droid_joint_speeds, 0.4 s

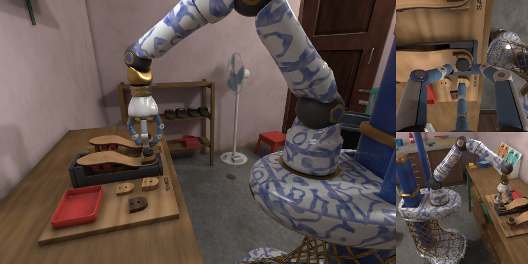R joints -22 35 -38 93 24 61 172, 550 -48 119, 1 0 -100, -96 28 0, 43, tips 0 -30 147, 26 15 147, -26 15 147. Torso joints 478. Base. Camera 365 540 375, 3 -94 -35, -100 -3 -1

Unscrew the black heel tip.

[-0.08, 0.14, -0.15, 0.06, 0.21, -0.08, -0.18, 0.74, 0.000, 0.011, 0.000, -0.011, -0.006, 0.000, 0.011, -0.007, 0.000, 0.001, 0.000, 0.000, 0.000]
